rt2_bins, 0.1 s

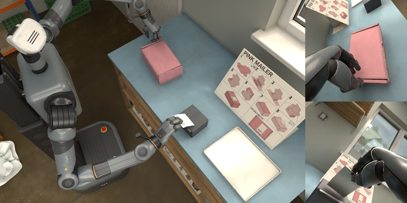R 513 -345 157, 82 22 -53, 51 14 85, 0, tips 16 43 123, 24 55 124, 6 53 125, -13 42 57. L 618 211 151, -10 14 -98, -52 83 17, 20, tips 17 -29 123, 25 -65 124, 6 -65 125, -13 -40 67. Base. Camera 253 -836 1288, 15 49 -86, 91 -40 -7

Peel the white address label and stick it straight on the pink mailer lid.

0 129 135 140 128 128 128 255 128 128 128 128 128 128 128 128 128 128 128 128 128 128 128 128 128 128 202 128 128 128 128 128 128 128 128 128 128 128 128 128 128 128
